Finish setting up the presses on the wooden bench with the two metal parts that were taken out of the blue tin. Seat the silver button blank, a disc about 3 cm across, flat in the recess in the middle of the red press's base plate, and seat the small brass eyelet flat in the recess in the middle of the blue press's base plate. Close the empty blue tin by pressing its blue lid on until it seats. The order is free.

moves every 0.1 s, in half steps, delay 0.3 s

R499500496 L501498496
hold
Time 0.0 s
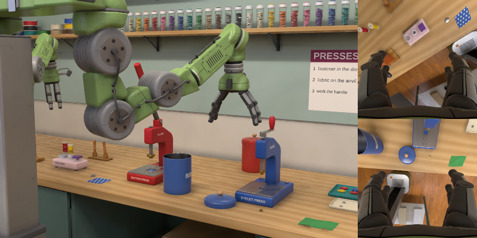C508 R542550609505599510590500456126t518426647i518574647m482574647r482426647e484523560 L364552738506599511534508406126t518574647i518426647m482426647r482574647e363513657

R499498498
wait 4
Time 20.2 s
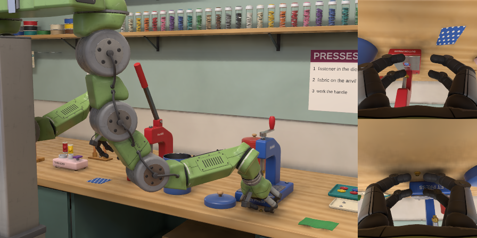C508 R568624614536577553417500556021t518482631i518519631m482519631r482481631e476576547 L438597680526588539417500555046t518531631i518469630m482469630r482531630e374558596

Rt500505500i500495500m500495500r500505500
Rm500495500r500505500
Rt500504500i500495500m500495500r500505500
Ri500495501m500495500r500505500
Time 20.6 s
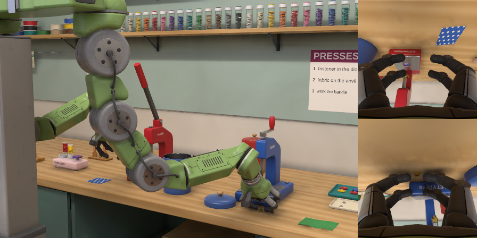C508 R568624614536577553417500556021t518481630i518518630m482518631r482482631e476576547 L438597680526588539417500555046t518531631i518469630m482469630r482531630e374558596

Rt500502501m500495500r500505500
Rt500503501i500495501m500495500r500505500
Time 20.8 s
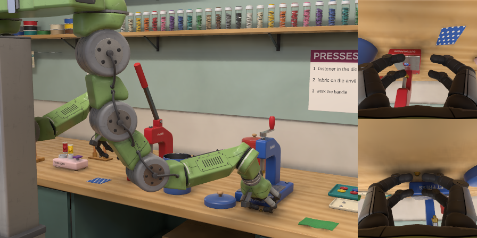C508 R568624614536577553417500556013t518486630i518515630m482514631r482486631e476576547 L438597680526588539417500555046t518531631i518469630m482469630r482531630e374558596

Rt500499500i500499500m500495500r500505500
Ri500500499m500495500r500505500
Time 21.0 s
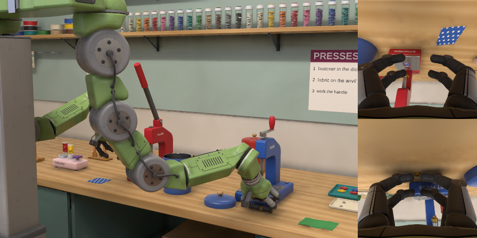C508 R568624614536577553417500556009t518487630i518512630m482512631r482488631e476576547 L438597680526588539417500555046t518531631i518469630m482469630r482531630e374558596

Rt500501499i500497498m500498499r500502499
Rt500504498i500494497m500496497r500504497
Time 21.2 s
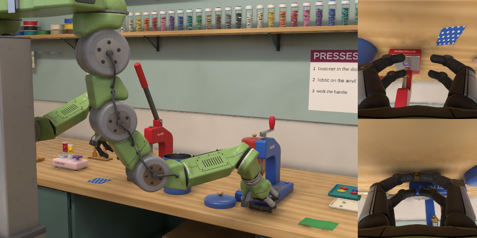C508 R568624614536577553418500557008t518487631i518511631m482510631r482490631e476576547 L438597680526588539417500555046t518531631i518469630m482469630r482531630e374558596

hold
Ri500493497m500496497r500504497
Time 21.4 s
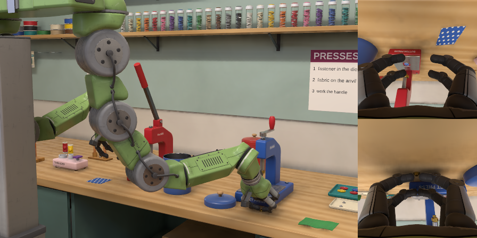C508 R568624614536577553418500557008t518487631i518511631m482507631r482493631e476576547 L437597680526588539417500555046t518531631i518469630m482469630r482531630e374558597

Rt500504498
hold
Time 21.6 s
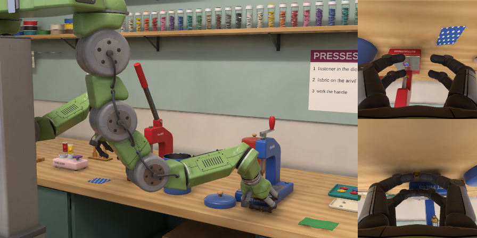C508 R568624614536577553418500557008t518487630i518511631m482506630r482494630e476576547 L438597680526588539417500555046t518531631i518469630m482469630r482531630e374558596

R497498499
R497492499
R499484498i500494497m500497498r500503498
R499476496t500503499i500495498m500499499r500501499
R496470499500502500500
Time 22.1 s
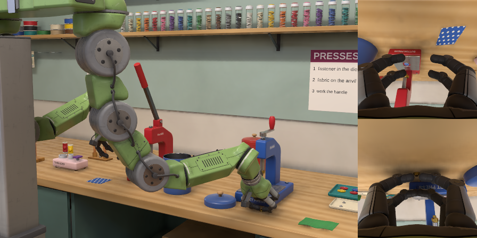C508 R568624614536577553418500557008t518487630i518511631m482506630r482494630e476576547 L438597680526588539417500555046t518531631i518469630m482469630r482531630e374558596

R495464504500504500500
R493454511498506501500
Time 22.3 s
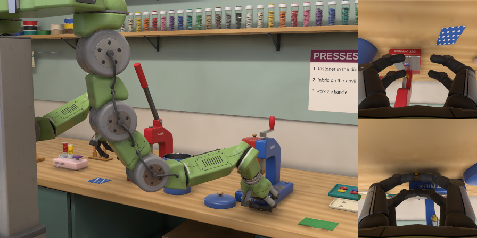C508 R568622614536577553417500557008t518487631i518511631m482506630r482494630e476576546 L438597680526588539417500555046t518531631i518469630m482469630r482531630e374558596

R492444520498510501500
R487454534497516503500
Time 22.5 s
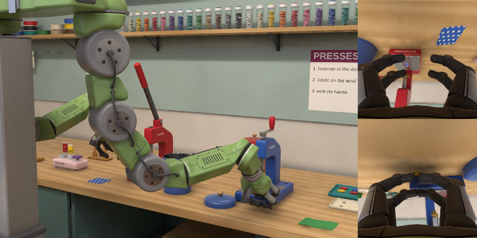C508 R568619614536577553418500557008t518487631i518511631m482507630r482493630e475576547 L438597680526588539417500555046t518531631i518469630m482469630r482531630e374558596

R483468547496522506500
R479486554496526506500
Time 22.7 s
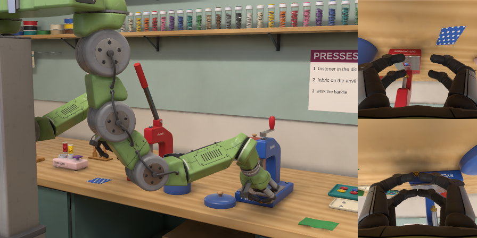C508 R567613615538577551420500560008t518487631i518511631m482507630r482493630e476575548 L438597680526588539417500555046t518531631i518469630m482469630r482531630e374558596

R476498557495526504500
R478504550495524504500
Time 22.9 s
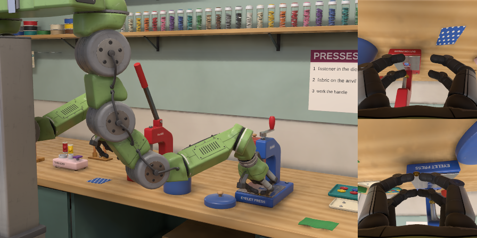C508 R566610618539578549423500563008t518487631i518511631m482507630r482493630e476575549 L438597680526588539417500555046t518531631i518469630m482469630r482531630e374558596

R483502540497520503500
R489502523
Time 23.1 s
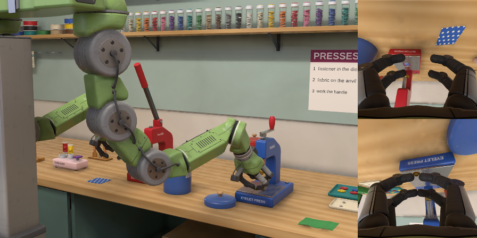C508 R564608623542580543429499570008t518487631i518511631m482507630r482493630e476573553 L438597680526588539417500555046t518531631i518469630m482469630r482531630e374558596

R494498506498502501500
hold
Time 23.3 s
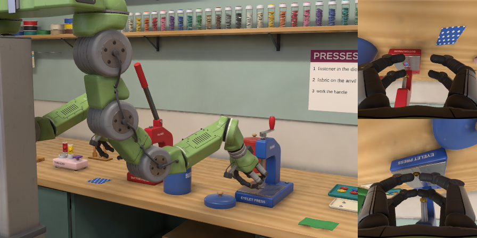C508 R562609629545581538436500577008t518487631i518511631m482507630r482493630e476572556 L438597680526588539417500555046t518531631i518469630m482469630r482531630e374558596

R499498498500500500500
R501502502
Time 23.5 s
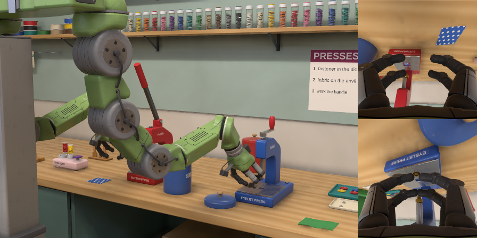C508 R561609632546582535439500580008t518487631i518511631m482507630r482493630e476572559 L438597680526588539417500555046t518531631i518469630m482469630r482531630e374558596

R510508511503500497500
R521514522504500494500
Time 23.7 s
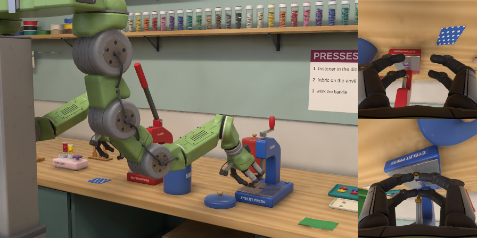C508 R561609632546582534439500580008t518487631i518511631m482507630r482493630e477571559 L438597680526588539417500555046t518531631i518469630m482469630r482531630e374558596

R529512528506500494500
R531508527506500494500
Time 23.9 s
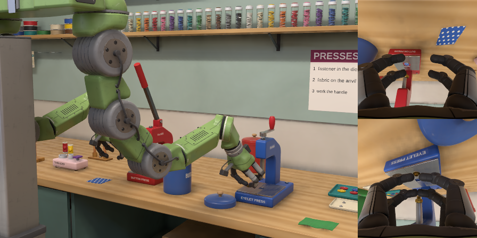C508 R561609632546582535440500580008t518487631i518511631m482507630r482493630e477571559 L438597680526588539417500555046t518531631i518469630m482469630r482531630e374558596

R530502523506500492500
R526498520507500491500t500504498m500497499r500503499
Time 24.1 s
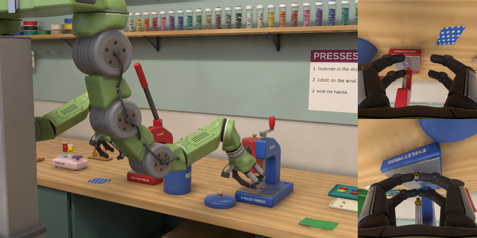C508 R565611636548580536440500580008t518487631i518511631m482507630r482493630e479570561 L438597680526588539417500555046t518531631i518469630m482469630r482531630e374558596

R521498518507500491500t500504497i500494497
R517500511504500494500t500505497m500496498r500504498
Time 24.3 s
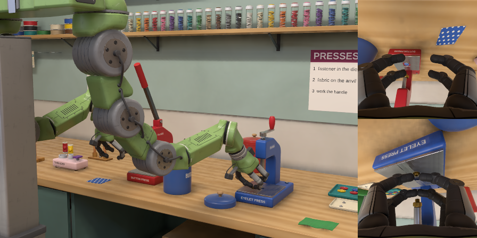C508 R568612639549578538440500580008t518487631i518511631m482507630r482493630e481569563 L438597680526588539417500555046t518531631i518469630m482469630r482531630e374558596

R512500510502500495500t500503498i500495498m500498499r500502499
R509504507503500497500
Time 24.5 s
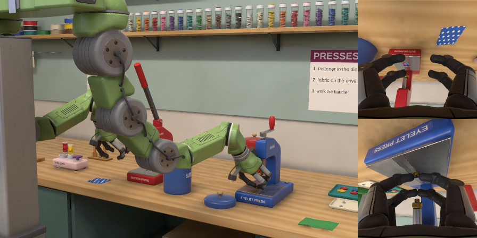C508 R571612641551576539440500580008t518487631i518511631m482507630r482493630e482569563 L438597680526588539417500555046t518531631i518469630m482469630r482531630e374558596

hold
hold
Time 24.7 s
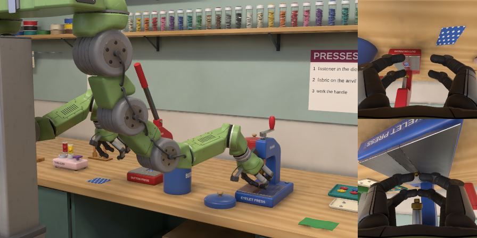C508 R573612642553575541439500580008t518487631i518511631m482506630r482494630e483568564 L438597680526588539417500555046t518531631i518469630m482469630r482531630e374558596

hold
Rt500502499i500496498m500499500r500501500
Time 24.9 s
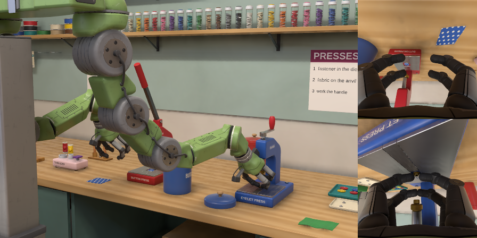C508 R574613643554573541439500580008t518487631i518511632m482506630r482494630e483568565 L438597680526588539417500555046t518531631i518469630m482469630r482531630e374558596

Rt500501500i500499500
R499498498498500501500t500499500i500501500m500501500r500499500
Rt500498500i500502500
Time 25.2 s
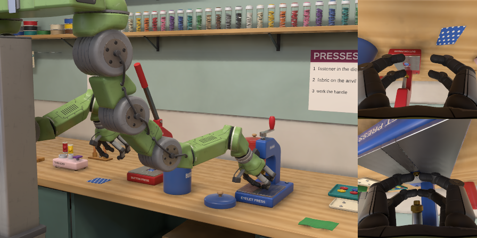C508 R574613643554573542439499580008t518487631i518511632m482507630r482493630e483568565 L438597680526588539417500555046t518531631i518469630m482469630r482531630e374558596

R498496501t500497500i500503500m500502500r500498500
R496496499t500495500i500506500m500508500r500492500
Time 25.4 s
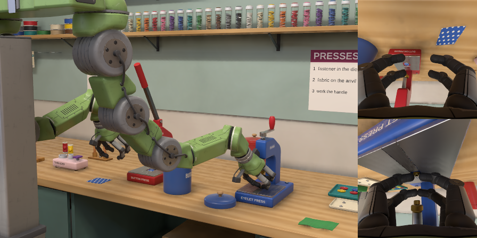C508 R574613643554574541439500580008t518487631i518511632m482507630r482493630e483568565 L438597680526588539417500555046t518531631i518469630m482469630r482531630e374558596

R488492490499500503500t500497499i500505499m500508500r500492500
R477490478498500505500i500503499m500507500r500493500
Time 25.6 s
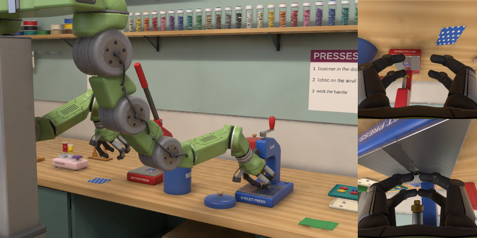C508 R574613643554574541439500580010t518486631i518512632m482508630r482492630e484568565 L438597680526588539417500555046t518531631i518469630m482469630r482531630e374558596

R463492469494500508500
R450492463491498510500i500501499m500503500r500497500
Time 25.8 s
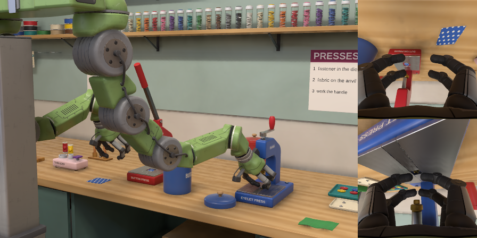C508 R573613643553574541439500580017t518483631i518516631m482513630r482487630e483568565 L438597680526588539417500555046t518531631i518469630m482469630r482531630e374558596

R438486465491494510500t500494501i500507500m500508501r500492501
R430480470493490509500t500490501i500510500m500511500r500489500
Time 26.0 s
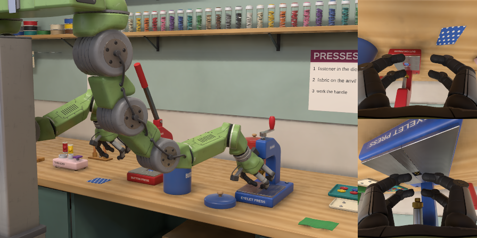C508 R570612639551577539440499580018t518483630i518517631m482515630r482485630e481569563 L438597680526588539417500555046t518531631i518469630m482469630r482531630e374558596

R419478476493486509500t500491501
R411480477493484509500
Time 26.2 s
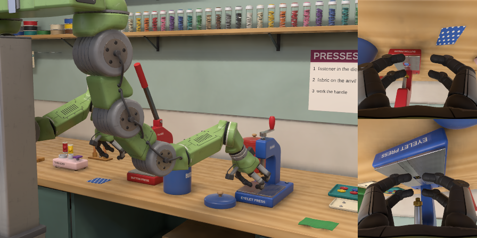C508 R564611636548580538438500578020t518482630i518518630m482518630r482482630e477571560 L438597680526588539417500555046t518531631i518469630m482469630r482531630e374558596

R409490477493482509500
R413502478492482507500t500500499i500501500
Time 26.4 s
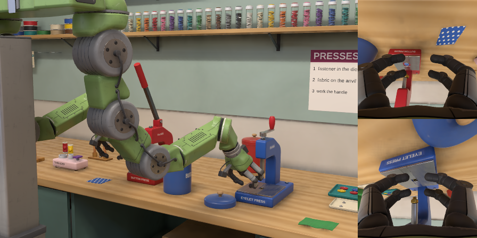C508 R558609633545581538435500576031t518476631i518523631m482523631r482477631e475572558 L438597680526588539417500555046t518531631i518469630m482469630r482531630e374558596

R427508481494484506500
R447510487496488506500
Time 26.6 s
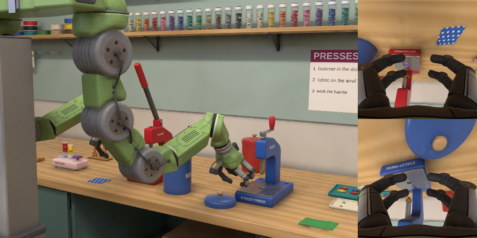C508 R546607630539584538430500571038t518473631i518526631m482527630r482473630e469574553 L438597680526588539417500555046t518531631i518469630m482469630r482531630e374558596

R470506494
R489502498
